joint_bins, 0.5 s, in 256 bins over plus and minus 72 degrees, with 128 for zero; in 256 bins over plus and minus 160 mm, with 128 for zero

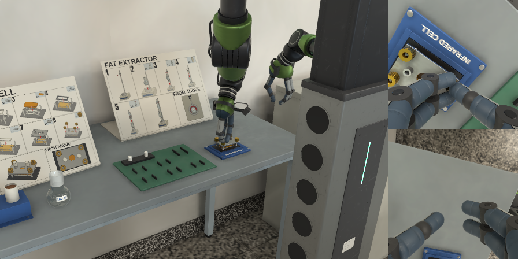R joints 20 -18 106 28 -58 132, 388 -290 142, 0 0 -100, -95 -32 0, 20, tips 0 -19 146, 12 18 146, -12 18 146. L joints -43 13 58 -11 -109 -16, 361 -12 57, 1 0 -100, -52 85 0, 0, tips 0 4 143, 12 -6 146, -12 -4 146. Torso joints 803. Base. Camera -678 854 681, 75 -53 -40, -57 -82 2

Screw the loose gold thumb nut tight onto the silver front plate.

128 128 128 128 128 128 41 128 128 128 128 128 128 128 128 128 118 111 150 87 172 43 0 128 128 128 128 128 128 128 128 128 128 128 128 128
